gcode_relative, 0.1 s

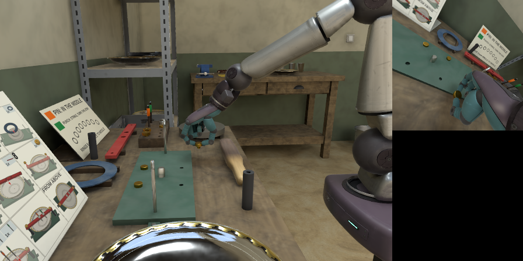R 496 -175 862, 0 -1 -100, 98 -18 0, 8, tips 18 30 106, 18 62 108, 6 45 63, -10 42 56, -22 42 51. Base. Camera 538 633 1147, -4 -96 -28, -100 5 -1

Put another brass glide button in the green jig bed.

G91 G1 X6.7 Y27.1 Z-3.8 A0.0 B-0.1 C1.5 S0.0
